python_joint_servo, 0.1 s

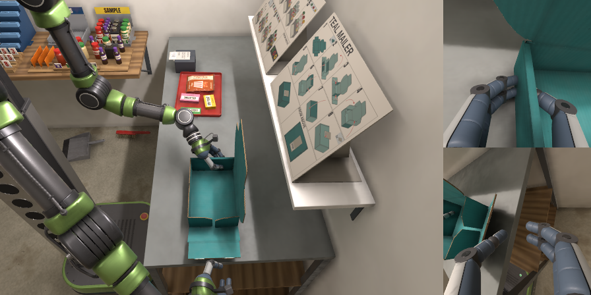R joints 42 35 26 62 -111 18, 554 -389 876, 46 57 -68, 30 -82 -48, 30, tips 0 -24 145, 12 23 147, -12 23 146. L joints -9 -1 80 63 -51 47, 579 49 854, 68 -19 -71, -14 -98 13, 4, tips 0 16 142, 12 -5 145, -12 -5 146. Torso joints 737. Base. Camera 517 -656 1806, 6 64 -77, 100 -6 2
right.servo_j([0.733, 0.608, 0.460, 1.081, -1.937, 0.319])
right.gripper.move(0.030)
right.move_thumb(0.000, -0.024, 0.145)
right.move_index(0.012, 0.023, 0.147)
right.move_middle(-0.012, 0.023, 0.146)
left.servo_j([-0.163, -0.016, 1.403, 1.108, -0.899, 0.826])
left.gripper.move(0.004)
left.move_thumb(0.000, 0.016, 0.142)
left.move_index(0.012, -0.005, 0.145)
left.move_middle(-0.012, -0.005, 0.146)
torso.move(0.737)
base.move(0.000, 0.000, 0.000)

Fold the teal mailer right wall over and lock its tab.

right.servo_j([0.707, 0.480, 0.724, 1.141, -1.963, 0.458])
right.gripper.move(0.040)
right.move_thumb(0.000, -0.029, 0.145)
right.move_index(0.012, 0.028, 0.147)
right.move_middle(-0.012, 0.028, 0.146)
left.servo_j([-0.161, -0.014, 1.392, 1.116, -0.902, 0.818])
left.gripper.move(0.000)
left.move_thumb(0.000, -0.002, 0.134)
left.move_index(0.012, 0.013, 0.135)
left.move_middle(-0.012, 0.014, 0.136)
